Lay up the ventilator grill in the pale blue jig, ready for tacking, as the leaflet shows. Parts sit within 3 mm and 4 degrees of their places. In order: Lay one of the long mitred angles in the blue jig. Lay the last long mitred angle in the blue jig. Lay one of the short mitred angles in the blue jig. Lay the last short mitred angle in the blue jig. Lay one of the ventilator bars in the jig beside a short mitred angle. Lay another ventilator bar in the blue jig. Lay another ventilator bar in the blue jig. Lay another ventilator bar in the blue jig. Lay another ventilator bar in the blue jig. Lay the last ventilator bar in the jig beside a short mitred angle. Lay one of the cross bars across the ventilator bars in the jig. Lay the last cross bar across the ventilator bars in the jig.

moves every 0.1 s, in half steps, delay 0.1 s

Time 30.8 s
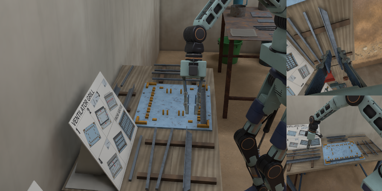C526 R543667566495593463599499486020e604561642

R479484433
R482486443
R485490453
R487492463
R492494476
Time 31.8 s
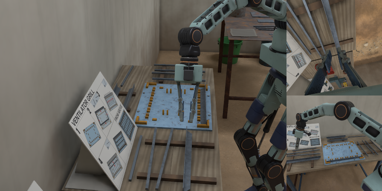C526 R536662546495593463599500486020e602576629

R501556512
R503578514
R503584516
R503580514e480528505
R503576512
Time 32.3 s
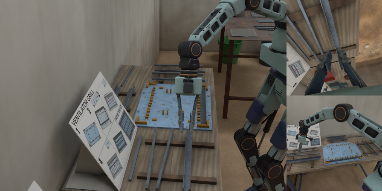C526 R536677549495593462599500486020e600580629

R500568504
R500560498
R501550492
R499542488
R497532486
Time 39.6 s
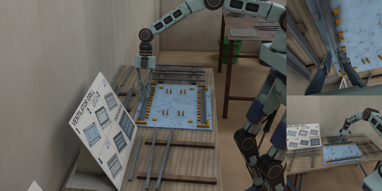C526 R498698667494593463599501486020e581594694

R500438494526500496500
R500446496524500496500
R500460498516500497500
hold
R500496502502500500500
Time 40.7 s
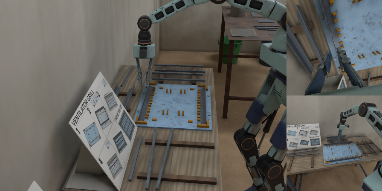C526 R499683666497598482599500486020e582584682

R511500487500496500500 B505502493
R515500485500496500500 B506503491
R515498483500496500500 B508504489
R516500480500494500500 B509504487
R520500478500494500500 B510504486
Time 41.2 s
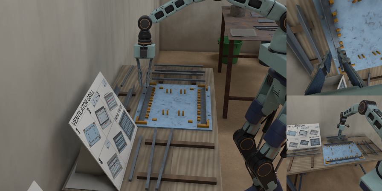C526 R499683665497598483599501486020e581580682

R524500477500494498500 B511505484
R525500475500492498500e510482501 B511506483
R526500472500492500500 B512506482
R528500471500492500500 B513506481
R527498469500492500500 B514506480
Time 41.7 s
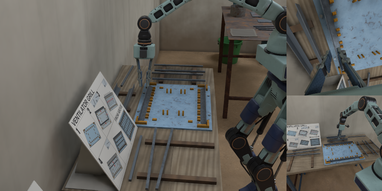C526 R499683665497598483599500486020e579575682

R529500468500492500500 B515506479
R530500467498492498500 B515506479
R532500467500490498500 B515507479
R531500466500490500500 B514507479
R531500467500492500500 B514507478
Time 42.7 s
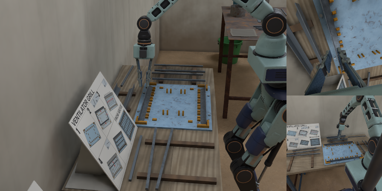C526 R499683664497598483599500487020e571563681

R527500473500494500500 B513506481
R524500474499494498500 B512505482
R522500474499492498500 B511505484
R521500478500494500500 B510505486
R520500481500494500500 B509504487
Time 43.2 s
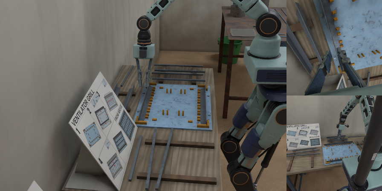C526 R499683664498598482599500487020e567559680

R516498482 B508504488
R513500485500496500500 B507503490
R511500486500496500500 B506503491
R511500490 B504502493
R506500495 B503501496
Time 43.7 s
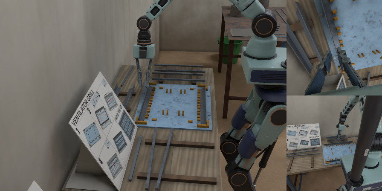C526 R498683664497598483599501487020e565556680

R503498496500498500500 B502501498
hold
hold
R500500500
hold
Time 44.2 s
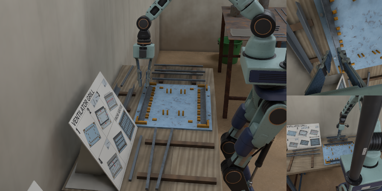C526 R498683664497598483599500487020e565556680

hold
hold
R482498486513500498503
R465498473523500498500
R458498463531500496500
R459498466533502495500
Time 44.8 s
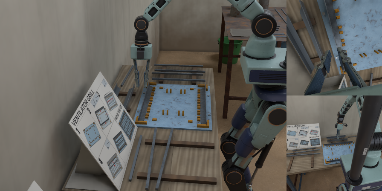C526 R495682661499600491599500487023e562557673

R458496469534502497500
R458498469536500496500
R460498468536500496500
R463498469532500498500
R467498474524500499500
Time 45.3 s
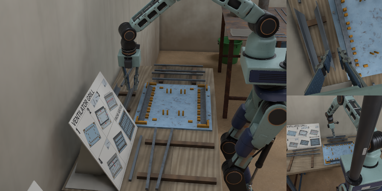C526 R484682653504597522599499486023e554569649

R475500481515500499500
R487500491
R496500497
hold
hold
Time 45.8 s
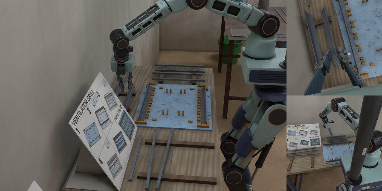C526 R478681648506594534599499485023e551578641

R502514523
R505530547
R507538561
R508540558
R508542549
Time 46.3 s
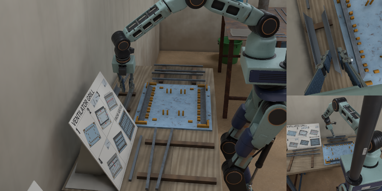C526 R479687657505594534599500486023e551578644

R507544541
R505542529
R502538519
R500532513e492518511
R500526509e492516511
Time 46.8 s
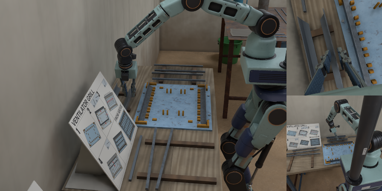C526 R481697666505594534599500485023e548582648

R502514504
hold
R500500500
hold
R500500500500500500477
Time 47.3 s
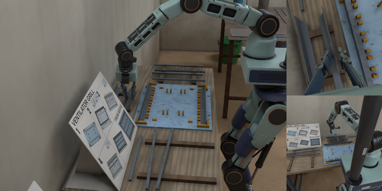C526 R481702668505594534599500485023e547584649

hold
hold
hold
hold
hold
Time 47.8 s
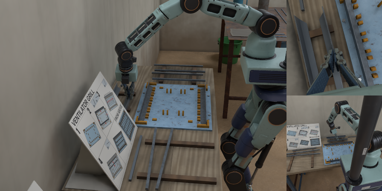C526 R481701668505594534599500486003e547584649

R500496500
R500474500
R504448505
R524440517500490500500
R546450531500476500500
R552468535500468500500
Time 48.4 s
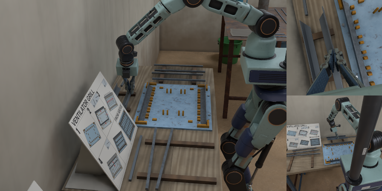C526 R483693669504594534599500489003e550576650

R550482534499466498500
R548494530501464497500
R545496529502464499500
R546496531500464500500
R547496533499464498500
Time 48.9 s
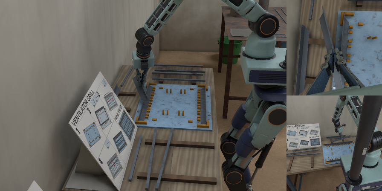C526 R495689677493594534598500519003e560559654

R548498535499464498500
R546498531499464498500
R546498531501464497500
R544498532501464497500
R545498534500464500500
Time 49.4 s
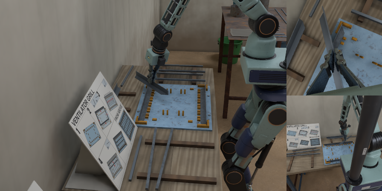C526 R510689687481594528584500555003e568549659

R547498533500464500500
R547498533499464498500
R547498533501464497500
R547498533501464497500
R546500531500464500500e507494505
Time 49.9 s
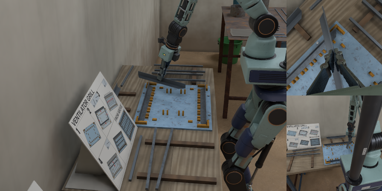C526 R522689696473594520559500581003e574544664

R545500534500464500500
R546500531501464497500
R546500536501464497500
R548504535500468500500
R547512533500476500500e488514521
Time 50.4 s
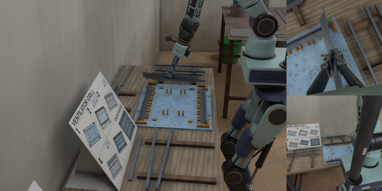C526 R534689705468594509528500596003e576543669

R541518529500486500500e479520517
R528522522502494499500e477524513
R515524513502498499500e477524507
R506516504e484516503
R503504501e496506500
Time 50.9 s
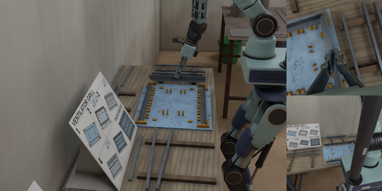C526 R544695711467594505515500599003e570548674

hold
hold
R499510498
R499520498
R499518494
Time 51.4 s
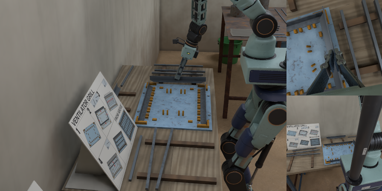C526 R544696711467594505515500599003e569550674

R500508491499500498500
R500506491
R500510496498500496500
R499510498
R497504499498500501500
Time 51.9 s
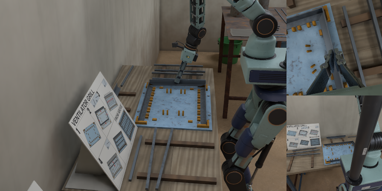C526 R543700710468595505515500599003e566553674

R497504499500500504500
R500508500501500506500
R503510501
R503508501502500504500
hold
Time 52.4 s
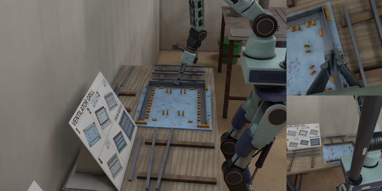C526 R543703710466594505515501599003e563556674

R502500499
hold
hold
R500502500500500500517
hold
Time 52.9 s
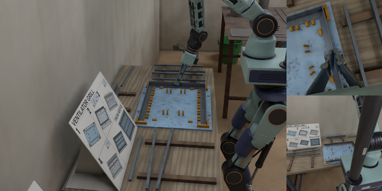C526 R543703710465594505515500599003e562557673

R500500500
hold
R500482500
R496450497e543450497
R482432486498508501500e562432486
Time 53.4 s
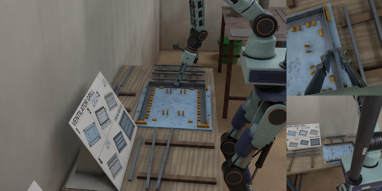C526 R543701710465594505515500599023e563556673

R458436469498518501500
R440456458497528499500
R436474455496534500500
R438486454496536502500
R438494454496536502500
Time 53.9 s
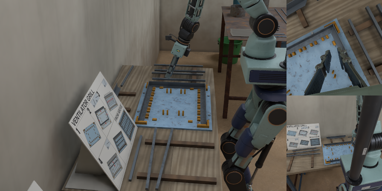C526 R532688702466594510533502594023e576542668

R436496455497536504500
R437496457497538504500
R438494454497538504500
R439494456497536504500
R438496454497536504500
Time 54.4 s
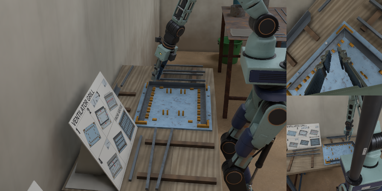C526 R515686690469593519564505576023e574544663

R436496455497536504500
R436494455497536504500e476524478
R439494456497536504500e475528476
R439494456498536505500e472532469
R436496455500536504500e471536467
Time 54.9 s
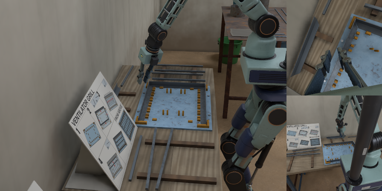C526 R496685676476593527588509546023e567550656

R437496457500536504500
R436496455500538504500
R436494455500536504500
R437494457500536504500
R438496459501536506500
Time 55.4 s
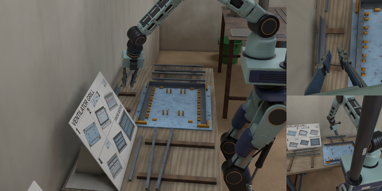C526 R480683665483593533598512516023e558563648

R437496457501534506500
R442496457500528504500
R448496465500520504500
R455496471500512504500
R466496476
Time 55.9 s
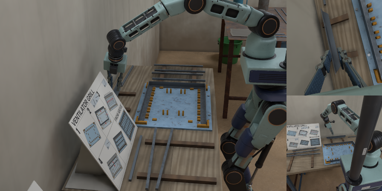C526 R464682655491592537598514487023e549582641

R477498484
R490500494500500500500
hold
hold
hold
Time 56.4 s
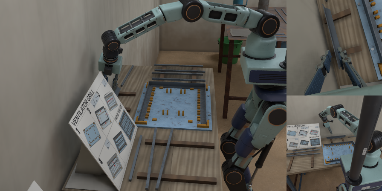C526 R459682651492592537598515485023e547591640

R500512522
R500528547
R501540562
R500540560
R498542552
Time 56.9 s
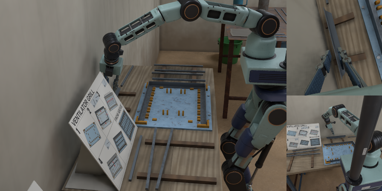C526 R460688661492592537598515485023e546591644

R498540541
R498540528
R496538520
R495532513
R498526510
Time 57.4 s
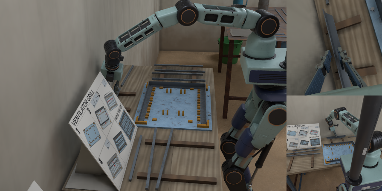C526 R459699670492592537598515485023e544597648

R498514505
hold
R500500500
hold
hold
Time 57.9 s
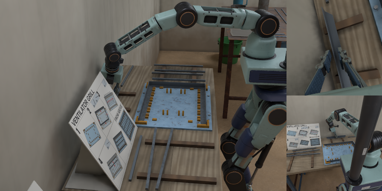C526 R459702671491592537598515485023e543599649

R500500500500500500477
hold
hold
hold
hold
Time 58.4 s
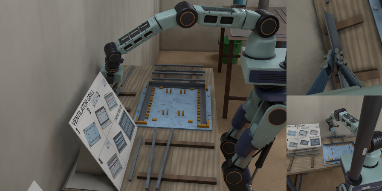C526 R459701671491592537598515485004e543599649

hold
R500500500
R504478498
R513452494501498502500
R533438475500488500500e524410491
R556446455499478498500
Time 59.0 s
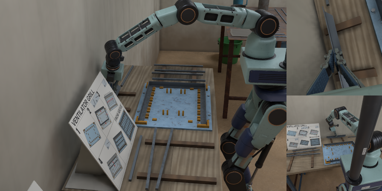C526 R459699671491592537598515485003e545593648

R561468451500470496500
R557484453499464494500
R554494456499464494500
R554496456500464496500
R553498454502462495500
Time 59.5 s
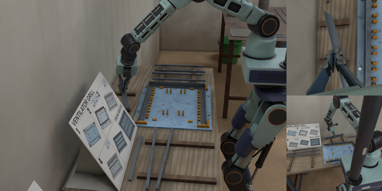C526 R473689659483593534598514511003e555570643

R553498454502462495500
R554498456502462495500
R553498457502464495500
R553498457502464495500
R552498455502462495500
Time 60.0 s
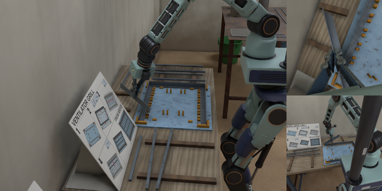C526 R488689647475593527588510546003e564559639

R553498454500462496500
R552498455503464496500e526476494
R553498454503462496500e526478490
R552498455503462496500e527480487
R553498457503464496500
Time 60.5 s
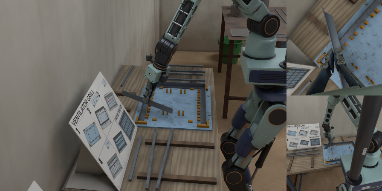C526 R503689633469593518563506577003e572552635

R553498457503464496500
R553498457503462496500
R553500457504462498500
R552500455504464498500
R553502454504468498500
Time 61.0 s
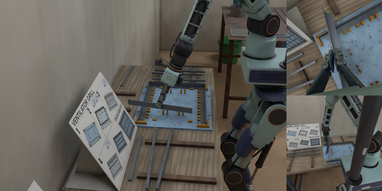C526 R517689621466594509532503595003e580547629

R547510460504478498500
R543518464502488499500
R530524474
R516524488
R506514495
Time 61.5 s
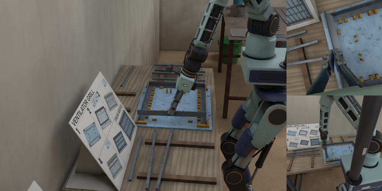C526 R529693610466594505514500599003e588548617

hold
R500498500
hold
R500502500
R500512500
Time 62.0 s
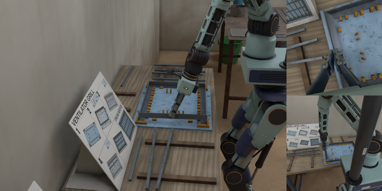C526 R530695610466594504515501599003e589550614

R501520502
R501516506
R503506510
R503506507501500497500
R502510504500500496500
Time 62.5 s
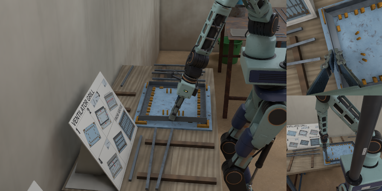C526 R530699611466594504515501599003e590554609

R496508502
R496504502
R500506500500500504500
R502508499501500506500
R504508498
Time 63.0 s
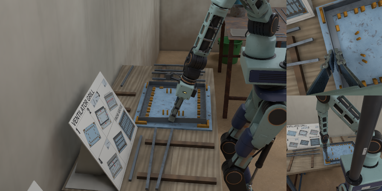C526 R529701611467594504515501599003e588556608

R502508499502500504500
R500506500e521520470
Re514510482
hold
hold
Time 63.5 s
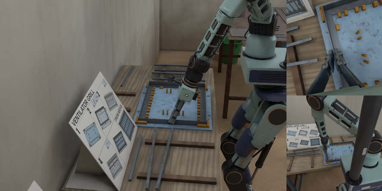C526 R530704611464593505515500599003e594561599

R500500500500500500517
hold
hold
hold
R501494502
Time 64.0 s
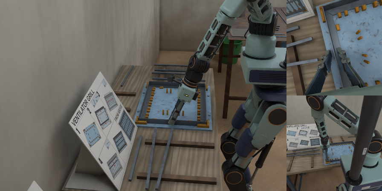C526 R530704611464593505515501599023e594561599

R502468504
R502440513
R505434542
R507446574
R509470593499500498500
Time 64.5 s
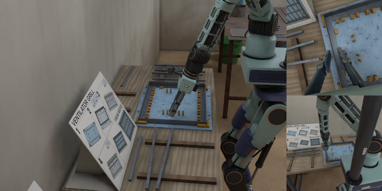C526 R530693616464593505515500599023e593549611

R511488606
R511498606
R510500608502500499500
R510500608501500497500e466516508
R510500608e459516515
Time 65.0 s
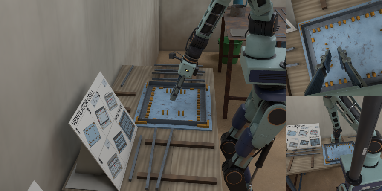C526 R533689643465594504514501599023e593548613

R513500605e452516521
R515500606502502499500e447516528
R518498607501502497500e444518536
R521496603501500497500e446516544
R527496602e446516553
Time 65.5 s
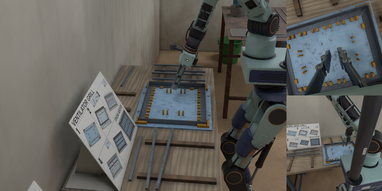C526 R538689672466594504515501599023e579553620

R532496602e449516560
R540496601501500497500e452516565
R542492595e458514569
R545492589e462512569
R548492581e471510569
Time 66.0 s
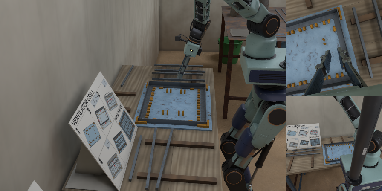C526 R547687700467594504514501599023e566557638

R548490572e478508564
R546490562501500497500e484506559
R540494550e489504550
R538494542e492504544
R531494532e496504533
